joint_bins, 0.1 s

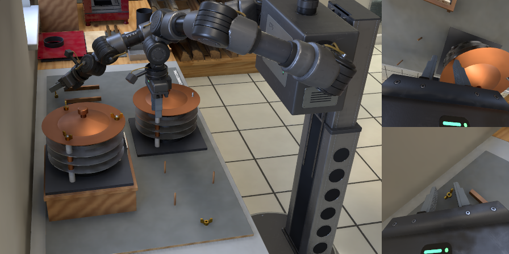R joints 82 16 -120 29 -33 -21 -37, 849 -419 60, 69 -42 -58, -52 -85 0, 38. L joints 116 1 -117 90 -63 27 3, 530 36 184, -1 0 -100, 8 -100 0, 38. Torso joints 721. Base. Camera 771 1452 1019, -21 -82 -53, -97 22 3

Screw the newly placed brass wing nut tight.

128 128 128 128 128 128 128 89 128 124 127 122 129 131 121 88 128 128 128 128
